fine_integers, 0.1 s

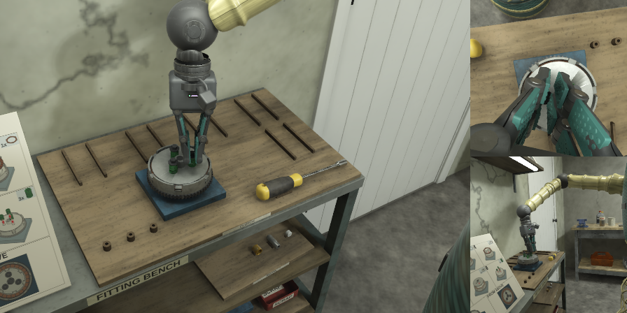R 700 -38 125, -19 13 -97, 55 84 0, 9. Base. Camera 105 406 747, 56 -52 -65, -64 -77 6
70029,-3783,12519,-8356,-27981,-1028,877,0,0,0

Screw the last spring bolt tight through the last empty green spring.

70216,-3445,12394,-14282,-25587,-1570,0,-6,1,1
